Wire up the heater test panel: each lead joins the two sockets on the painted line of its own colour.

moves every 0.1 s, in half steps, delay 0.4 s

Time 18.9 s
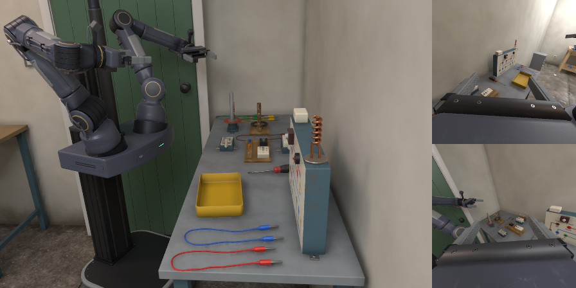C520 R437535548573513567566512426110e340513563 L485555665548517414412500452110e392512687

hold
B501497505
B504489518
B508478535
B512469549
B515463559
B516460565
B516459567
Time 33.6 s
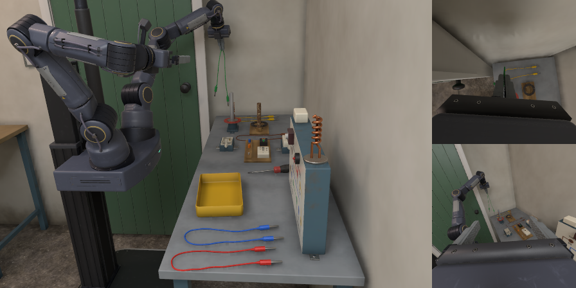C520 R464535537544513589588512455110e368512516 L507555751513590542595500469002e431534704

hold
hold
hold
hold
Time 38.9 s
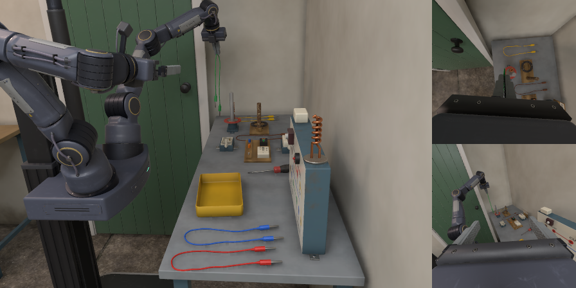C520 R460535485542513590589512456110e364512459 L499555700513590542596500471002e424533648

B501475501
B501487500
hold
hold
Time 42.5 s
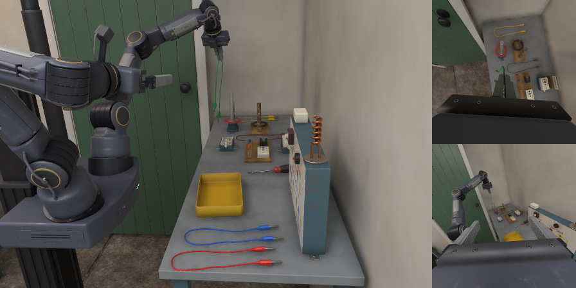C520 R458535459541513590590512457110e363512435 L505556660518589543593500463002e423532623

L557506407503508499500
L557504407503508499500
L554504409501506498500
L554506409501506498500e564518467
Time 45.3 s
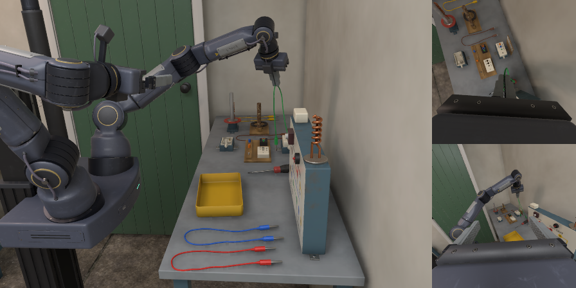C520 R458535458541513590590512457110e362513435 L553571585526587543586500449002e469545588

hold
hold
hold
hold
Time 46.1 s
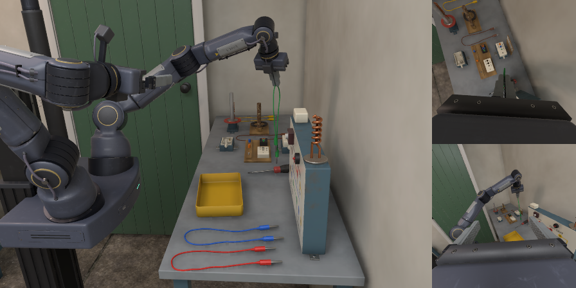C520 R458535458541513590590512457110e362513435 L553571585526587543586500449002e469545588

hold
hold
hold
hold
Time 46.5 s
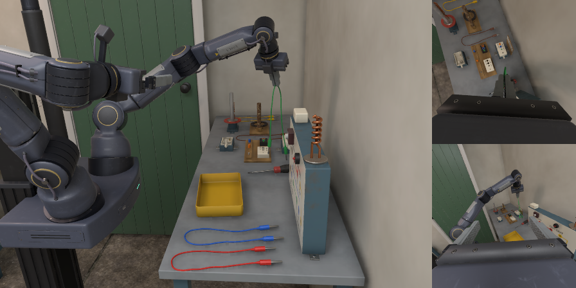C520 R458535458541513590590512457110e362513435 L553571585526587543586500449002e469545588

hold
hold
hold
hold
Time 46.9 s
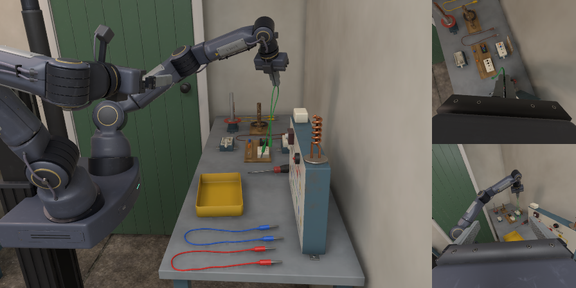C520 R458535458541513590590512457110e362513435 L553571585526587543586500449002e469545588

hold
hold
hold
hold
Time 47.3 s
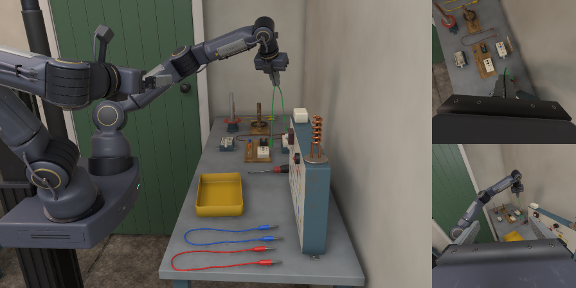C520 R458535458541513590590512457110e362513435 L553571585526587543586500449002e469545588

hold
hold
hold
hold
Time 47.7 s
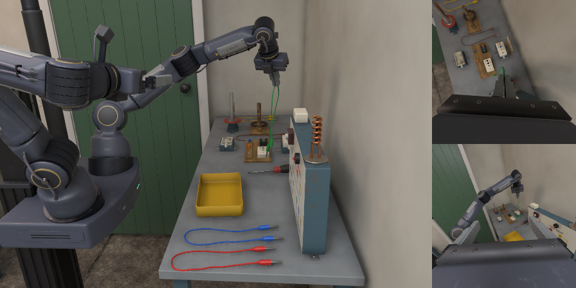C520 R458535458541513590590512457110e362513435 L553571585526587543586500449002e469545588

hold
hold
hold
hold
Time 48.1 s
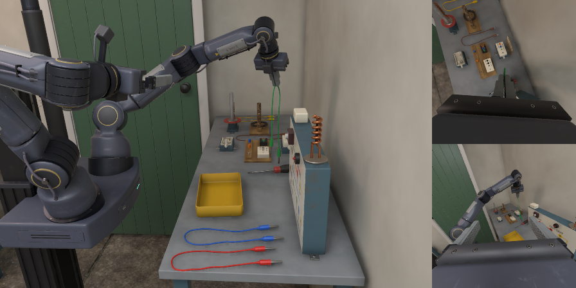C520 R458535458541513590590512457110e362513435 L553571585526587543586500449002e469545588

hold
hold
hold
hold
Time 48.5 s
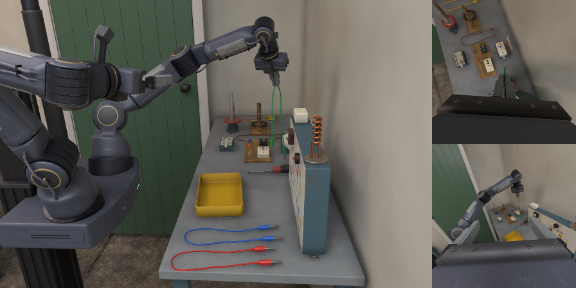C520 R458535458541513590590512457110e362513435 L553571585526587543586500449002e469545588

hold
hold
hold
hold
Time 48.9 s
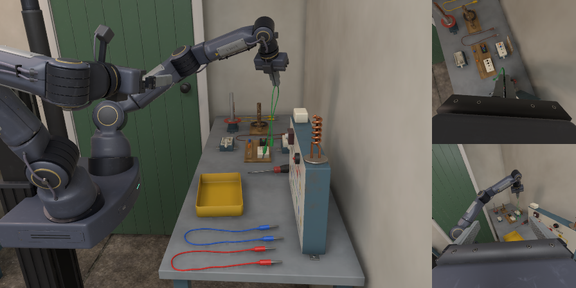C520 R458535458541513590590512457110e362513435 L553571585526587543586500449002e469545588

hold
hold
hold
hold
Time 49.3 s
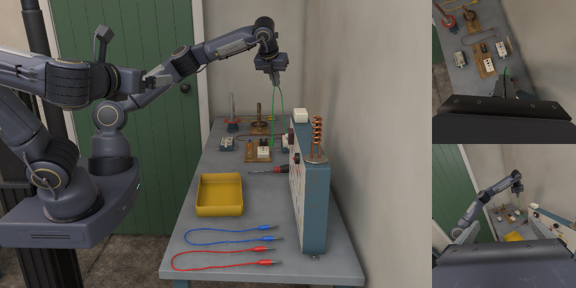C520 R458535458541513590590512457110e362513435 L553571585526587543586500449002e469545588

hold
hold
hold
hold
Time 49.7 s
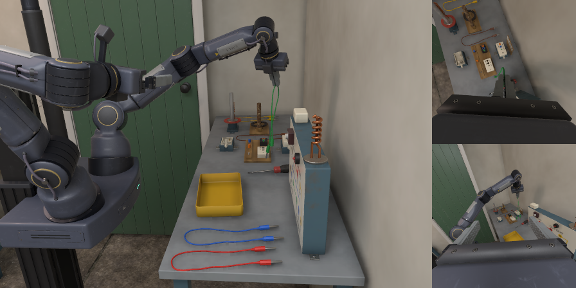C520 R458535458541513590590512457110e362513435 L553571585526587543586500449002e469545588

hold
hold
hold
hold
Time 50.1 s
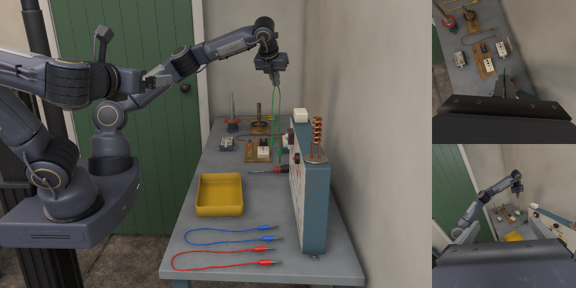C520 R458535458541513590590512457110e362513435 L553571585526587543586500449002e469545588

hold
hold
hold
hold
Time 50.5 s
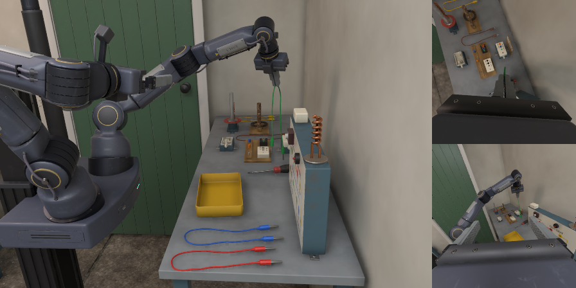C520 R458535458541513590590512457110e362513435 L553571585526587543586500449002e469545588

hold
hold
hold
hold
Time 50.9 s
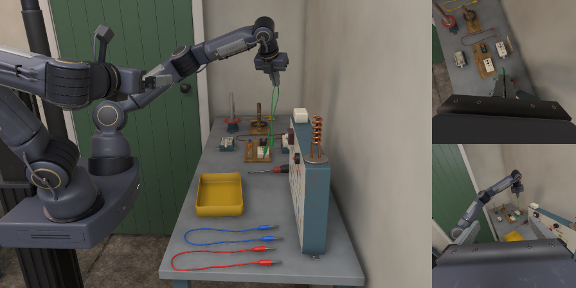C520 R458535458541513590590512457110e362513435 L553571585526587543586500449002e469545588

hold
hold
hold
hold
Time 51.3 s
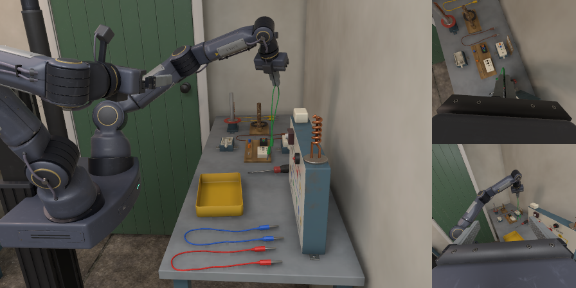C520 R458535458541513590590512457110e362513435 L553571585526587543586500449002e469545588

hold
hold
hold
hold
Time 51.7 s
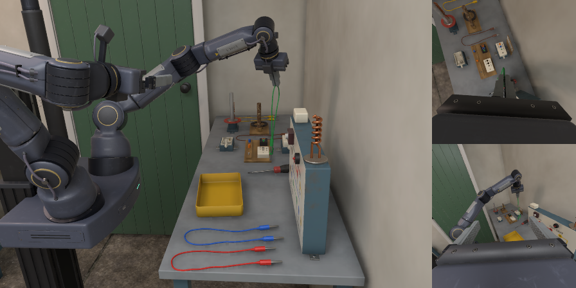C520 R458535458541513590590512457110e362513435 L553571585526587543586500449002e469545588

hold
hold
hold
hold
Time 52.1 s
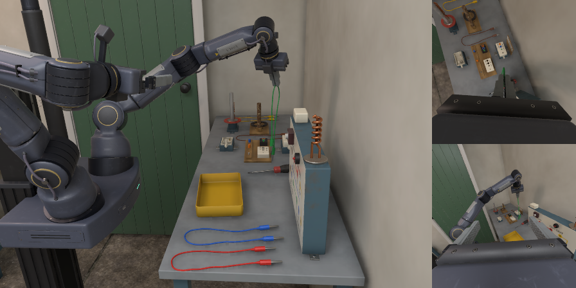C520 R458535458541513590590512457110e362513435 L553571585526587543586500449002e469545588

hold
hold
hold
hold
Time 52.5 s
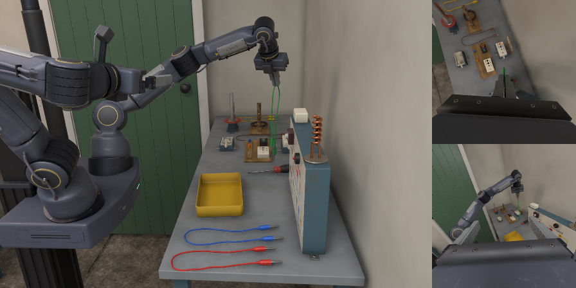C520 R458535458541513590590512457110e362513435 L553571585526587543586500449002e469545588

hold
hold
hold
hold
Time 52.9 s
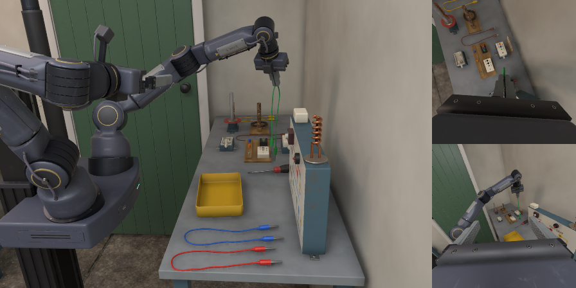C520 R458535458541513590590512457110e362513435 L553571585526587543586500449002e469545588

hold
hold
hold
L497520501
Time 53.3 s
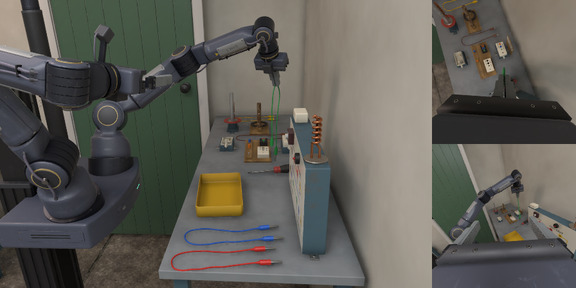C520 R458535458541513590590512457110e362513435 L553571585526587543586500449002e469545588

L496542501
L487556502
L475560504
L456558506
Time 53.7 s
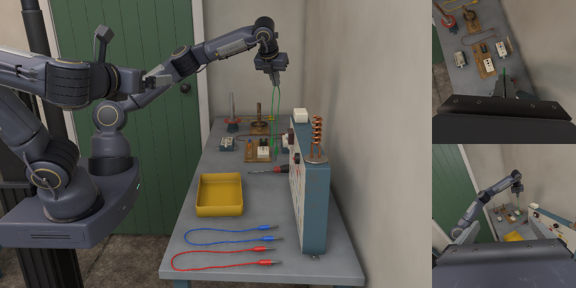C520 R458535458541513590590512457110e362512435 L553573585526587543586500449002e469546589

L439556507e467504565
L425556510e460502567
L416560510e455498563
L414560511e454496556
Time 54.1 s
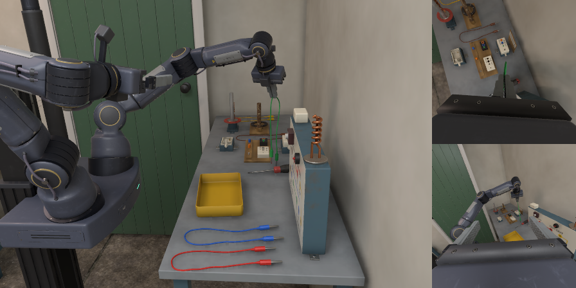C520 R458535458541513590590512457110e362513435 L548586585526586543586500449002e466548599

L415562509e456498548
L416564510e458500543
L419566508497500503500e462504538
L420570507494500504500e463508536
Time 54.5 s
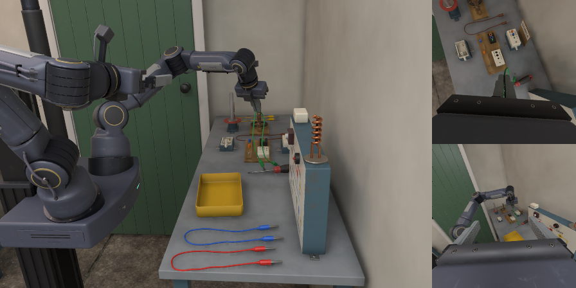C520 R458535458541513590590512457110e363512435 L531599587526586543586499449002e456547613

L422572507494500504500e468512533
L423574508494500504500e470514532
L423574508494500504500e473518531
L425574508494500504500e475522530
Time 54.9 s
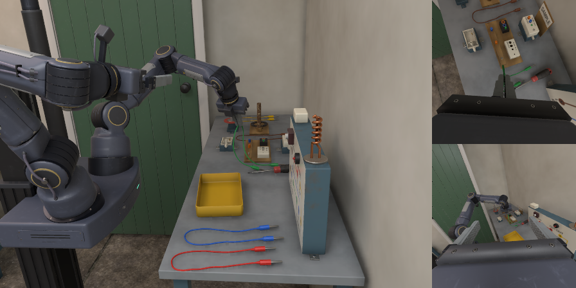C520 R458535458541513590590512457110e363513435 L513613589525587542586500449002e447548621

L426574507494500504500e475522530
L430570506495500503500e481526525
L435570505495500503500e483532524
L446564505e491534520
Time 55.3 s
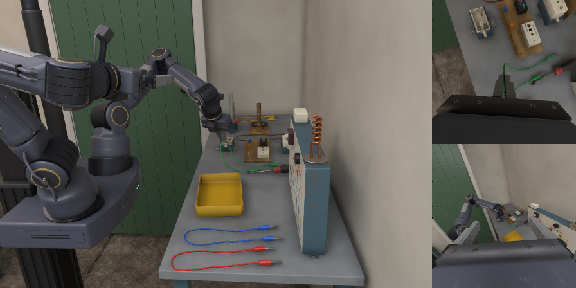C520 R458535458541513590590512457110e363512435 L497630591522590538586500449002e440552628

L456556504e496536518
L469544504
L478534503500500500528
L485520501
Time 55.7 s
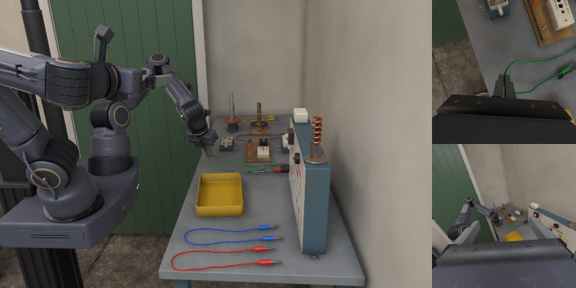C520 R458535459541513590590512457110e363512435 L483645592521591535586500449002e437558633

hold
L498500499
hold
hold
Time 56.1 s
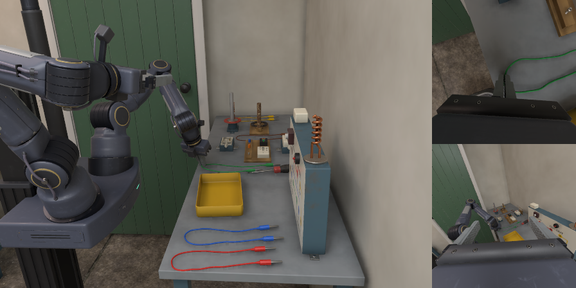C520 R458535459541513590590512457110e363512435 L478653593521591535586500449009e437563635

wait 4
L500498500
hold
hold
hold
L499506496500500500492
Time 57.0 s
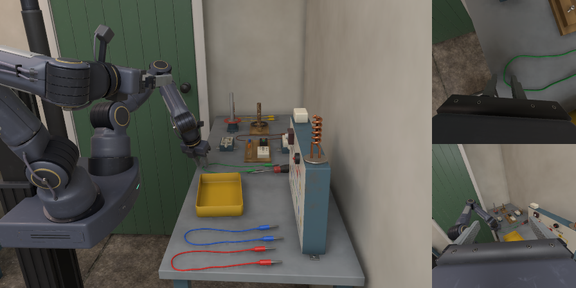C520 R458535459541513590590512457110e363512435 L478653593521591535586500449030e437564635

L503512492500500500470
hold
hold
hold
hold
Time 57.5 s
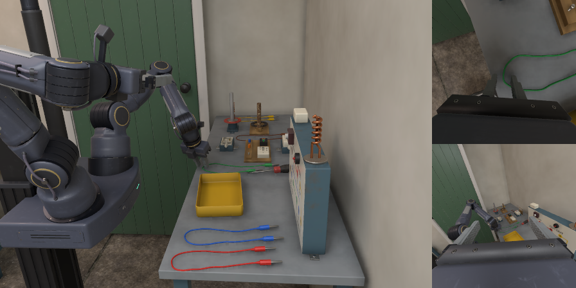C520 R458535459541513590590512457110e363512435 L479655592521591535586500449030e439565635

hold
hold
hold
L494492517
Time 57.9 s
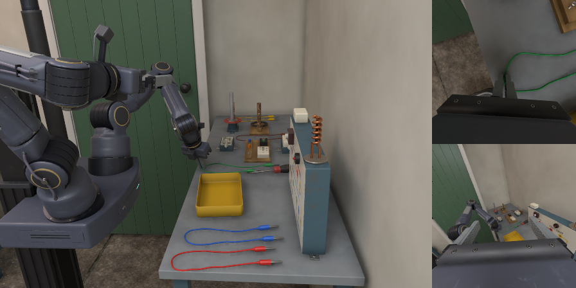C520 R458535459541513590590512457110e363512435 L479655592521591535586500449003e439565635

L490484535
L486488546
L485496550e446482517
L486502548
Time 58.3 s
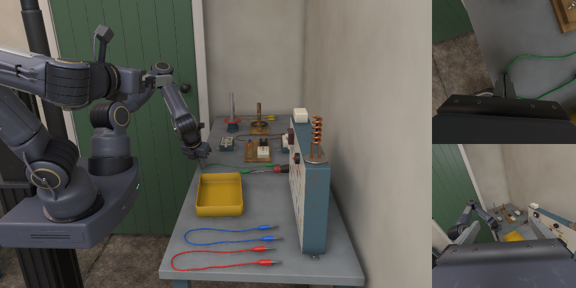C520 R458535458541513590590512457110e363512435 L479654593521591535586500449003e438564635

L489502539500500500528
L493500521
hold
hold
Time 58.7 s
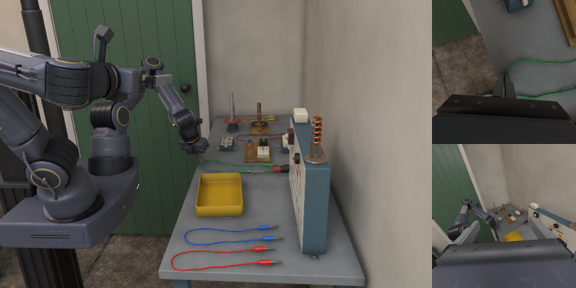C520 R458535459541513590590512457110e363512435 L476653603521591535586500449003e426559639

hold
hold
hold
hold
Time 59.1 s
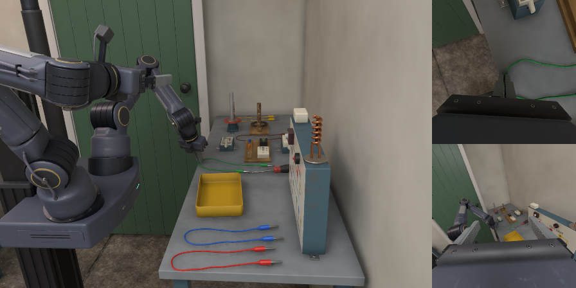C520 R458535459541513590590512457110e363512435 L475653606521592535586500449003e424558639

hold
hold
L498478499
L501454498
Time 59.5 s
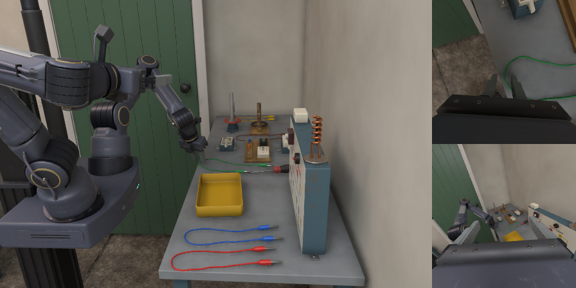C520 R458535459541513590590512457110e363512435 L475653606521592535586500449031e424558639

L506436494501504498500e477446482
L514432490501510496500e475448479
L520450484504522495500e484464486
L526474479503530492500
L533490477503534491500
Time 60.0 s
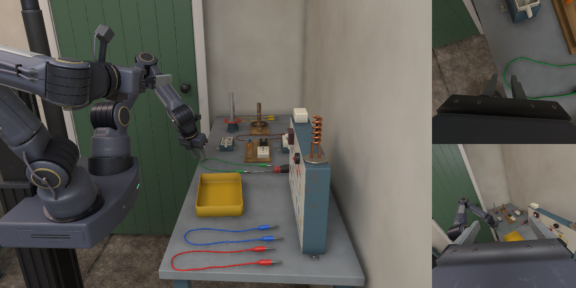C520 R458535459541513590590512457110e363512435 L476647606521591535586500449031e421550636

L533496477503534491500
L534496474503536491500
L534496474503536491500
L535496472503536491500e506516508
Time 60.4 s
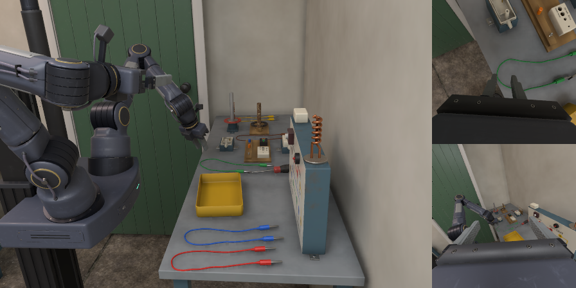C520 R458535459541513590590512457110e363512435 L481638602531590532575497434031e419546634

L534494474503534491500e504516508
L534494474503534491500e504516506
L532496473503536491500
L532496473503534491500
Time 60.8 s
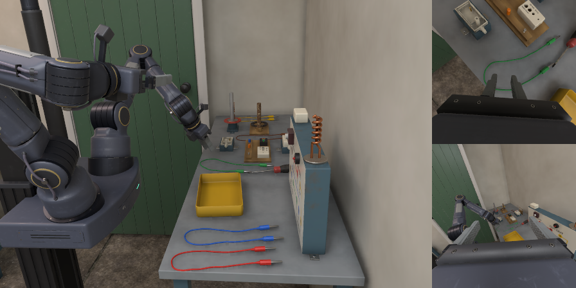C520 R458535459541513590590512457110e363512435 L489637597545586524555495416031e420548635

L532496473503534491500
L531496470503536491500
L530496472503534491500
L530494472503534491500
